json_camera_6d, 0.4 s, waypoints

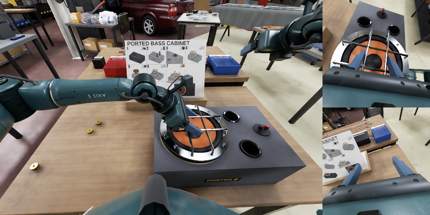R 330 -186 441, 11 -13 99, 99 6 -10, 90. L 112 51 430, 74 48 47, 4 66 -75, 62. Base. Head -2 43. Camera 535, 0 -74 -68
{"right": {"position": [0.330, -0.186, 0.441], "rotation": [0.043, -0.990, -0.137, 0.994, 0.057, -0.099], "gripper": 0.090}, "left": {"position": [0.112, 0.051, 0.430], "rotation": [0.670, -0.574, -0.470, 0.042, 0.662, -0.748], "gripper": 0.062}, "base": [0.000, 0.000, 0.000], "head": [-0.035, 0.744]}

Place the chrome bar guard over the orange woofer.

{"right": {"position": [0.330, -0.186, 0.441], "rotation": [0.043, -0.990, -0.137, 0.994, 0.057, -0.098], "gripper": 0.090}, "left": {"position": [0.112, 0.051, 0.430], "rotation": [0.677, -0.565, -0.471, 0.042, 0.669, -0.742], "gripper": 0.078}, "base": [0.000, 0.000, 0.000], "head": [-0.035, 0.744]}
